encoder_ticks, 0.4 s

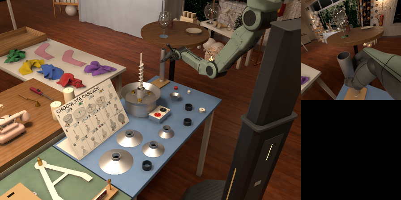R joints -1 24 66 -17 -35 81, 839 15 204, 58 42 -70, 58 -81 0, 32, tips 19 28 149, 31 79 150, 7 79 150, -13 49 71. Torso joints 828. Base. Camera -770 996 1113, 73 -40 -56, -46 -89 3
2034,2324,2794,1850,1647,2965,32,19,28,149,31,79,150,7,79,150,-13,49,71,828,0,0,2048

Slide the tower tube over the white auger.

2037,2320,2859,1887,1590,2924,17,23,55,142,29,64,146,7,67,146,-13,52,68,828,0,0,2048
